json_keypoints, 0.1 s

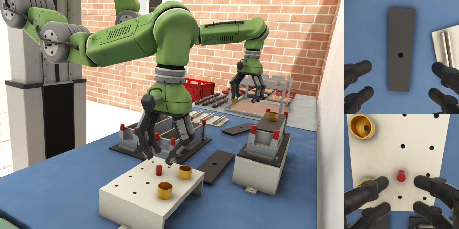R 544 -211 100, 0 0 -100, -100 -10 0, 29, tips 18 -22 146, 18 23 146, -18 22 147, -18 -22 146. L 562 376 141, 0 0 -100, -96 28 0, 71, tips 19 44 146, 18 -44 147, -18 -43 147, -18 44 146. Base. Camera 793 -649 325, -46 85 -27, 87 49 8
{"right": {"points": [543.8, -210.1, 220.0, 568.4, -208.2, 100.0, 519.6, -213.0, 99.9], "thumb": [18.5, -22.3, 146.3], "index": [18.4, 22.8, 146.1], "middle": [-18.4, 22.1, 146.6], "ring": [-18.4, -22.4, 146.4]}, "left": {"points": [561.3, 376.0, 261.4, 518.0, 389.1, 141.3, 605.6, 363.1, 141.6], "thumb": [18.5, 43.7, 146.5], "index": [18.4, -43.6, 146.6], "middle": [-18.4, -43.5, 146.7], "ring": [-18.4, 43.6, 146.4]}, "base": [0.0, 0.0, 0.000]}

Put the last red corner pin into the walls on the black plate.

{"right": {"points": [543.8, -209.5, 212.3, 567.2, -207.8, 92.4, 520.9, -212.4, 92.3], "thumb": [18.5, -20.3, 146.3], "index": [18.4, 20.8, 146.1], "middle": [-18.4, 19.2, 146.7], "ring": [-18.4, -20.4, 146.4]}, "left": {"points": [561.7, 375.7, 261.3, 518.2, 388.8, 141.2, 606.2, 362.7, 141.5], "thumb": [18.5, 44.3, 146.4], "ring": [-18.4, 43.7, 146.4]}, "base": [0.1, 0.0, 0.000]}
